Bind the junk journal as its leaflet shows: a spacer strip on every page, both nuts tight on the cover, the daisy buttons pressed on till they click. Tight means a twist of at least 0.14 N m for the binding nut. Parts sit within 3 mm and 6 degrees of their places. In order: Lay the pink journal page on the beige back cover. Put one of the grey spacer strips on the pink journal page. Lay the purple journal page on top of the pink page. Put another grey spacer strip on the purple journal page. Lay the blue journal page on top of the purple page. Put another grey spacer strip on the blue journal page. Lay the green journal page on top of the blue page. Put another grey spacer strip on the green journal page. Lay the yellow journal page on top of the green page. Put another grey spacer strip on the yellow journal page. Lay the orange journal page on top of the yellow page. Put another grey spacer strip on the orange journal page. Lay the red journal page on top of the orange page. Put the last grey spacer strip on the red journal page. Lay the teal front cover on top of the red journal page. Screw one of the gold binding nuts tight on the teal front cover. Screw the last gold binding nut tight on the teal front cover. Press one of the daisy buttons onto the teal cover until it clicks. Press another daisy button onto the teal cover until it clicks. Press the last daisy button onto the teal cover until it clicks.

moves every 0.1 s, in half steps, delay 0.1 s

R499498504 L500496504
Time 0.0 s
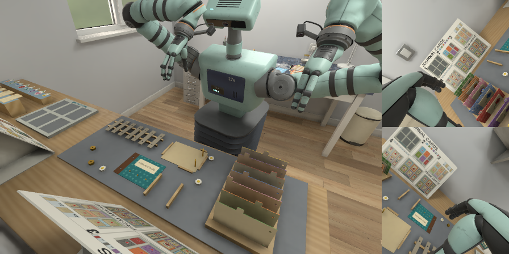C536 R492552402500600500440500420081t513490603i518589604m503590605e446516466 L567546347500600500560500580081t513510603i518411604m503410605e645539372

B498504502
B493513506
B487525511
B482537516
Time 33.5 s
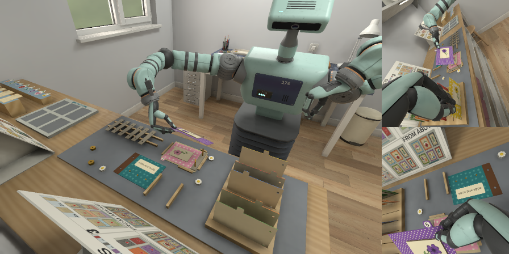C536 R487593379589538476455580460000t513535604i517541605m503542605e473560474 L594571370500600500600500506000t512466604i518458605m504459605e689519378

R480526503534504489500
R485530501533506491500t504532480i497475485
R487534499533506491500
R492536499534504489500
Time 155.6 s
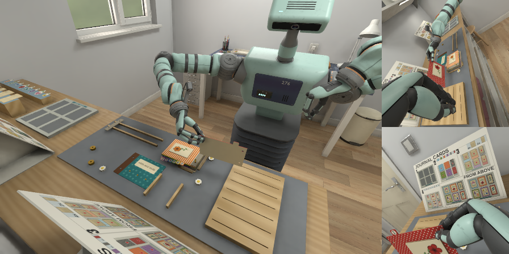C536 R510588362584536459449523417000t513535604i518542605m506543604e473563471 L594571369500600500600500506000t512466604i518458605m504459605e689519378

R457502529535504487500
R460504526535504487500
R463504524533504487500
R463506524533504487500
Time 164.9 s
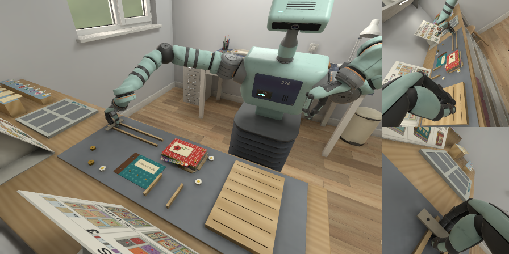C536 R415623428498600502413497549019t513524605i517555605m503556605e474554476 L594571369500600500600500506000t512466604i518458605m504459605e689519378

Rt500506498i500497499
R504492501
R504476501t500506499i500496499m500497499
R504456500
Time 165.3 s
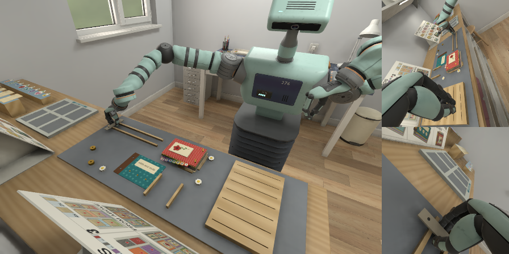C536 R415622428498600502413497549017t513525604i517555605m503555605e474554477 L594571369500600500600500506000t512466604i518458605m504459605e689519378

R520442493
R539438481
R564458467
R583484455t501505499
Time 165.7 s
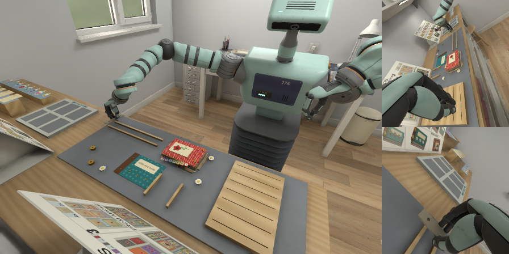C536 R419612426497600501413497549014t512527604i517553605m503553605e475550479 L594571370500600500600500506000t512466604i518458605m504459605e689519378

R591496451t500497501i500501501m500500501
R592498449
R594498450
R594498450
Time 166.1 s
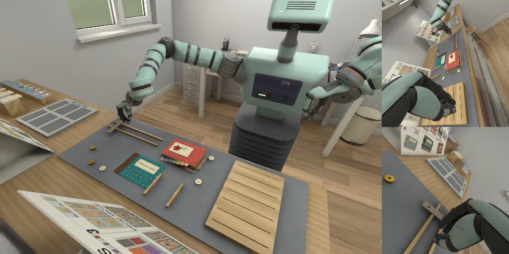C536 R437610415497600502413497549012t513528604i517552605m503553605e475548474 L594571369500600500600500506000t512466604i518458605m504459605e689519378

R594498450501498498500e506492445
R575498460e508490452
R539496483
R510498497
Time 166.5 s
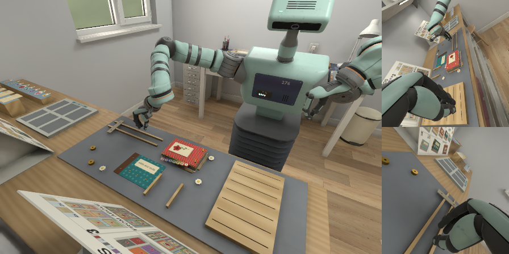C536 R455610405497600502412497548013t513527605i517553606m503553605e476546465 L594571369500600500600500506000t512466604i518458605m504459605e689519378

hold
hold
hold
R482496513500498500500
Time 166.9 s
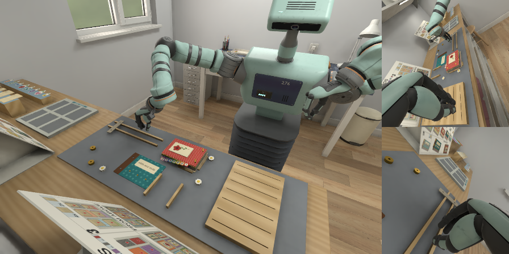C536 R456610404498600502413497548013t513527605i517553606m503552605e476546464 L594571370500600500600500506000t512466604i518458605m504459605e689519378

R458496525500494500500t500494500i500505500m500506500
R434496539500492500500t500493500i500506500
R416498552500490500500
R409498555497490501500
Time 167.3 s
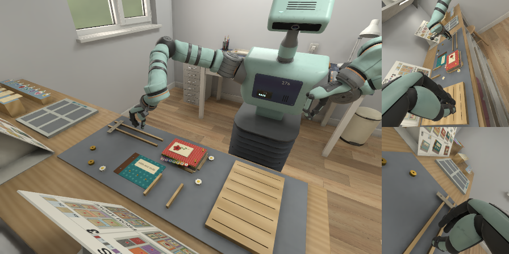C536 R448610409498600502411497545021t513523605i517556606m503556605e476546470 L594571369500600500600500506000t512466604i518458605m504459605e689519378

R409498553497490501500
R410506551499488502500
R415516549499488502500
R439528537
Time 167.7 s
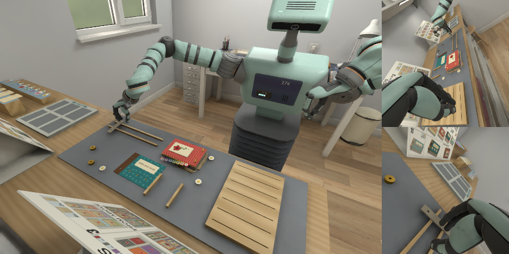C536 R427611421498600501407498538026t512520605i517558606m503558606e475548480 L594571370500600500600500506000t512466604i518458605m504459605e689519378

R466532523499496502500
R485520511
hold
hold
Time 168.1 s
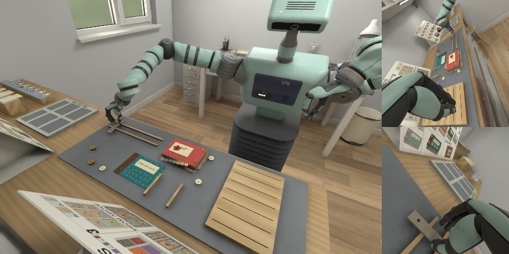C536 R418618426498600501406498534026t512520605i517559606m503558606e475551482 L593571369500600500600500506000t512466604i518458605m504459605e689519378

hold
hold
R502508501
R503520499
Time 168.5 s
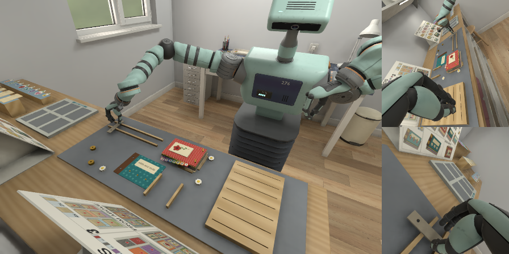C536 R418618426498600501406497534026t512520605i517559606m503558606e475551482 L594571370500600500600500506000t512466604i518458605m504459605e689519378

R503522499
R504516501
R504506501
R502500501
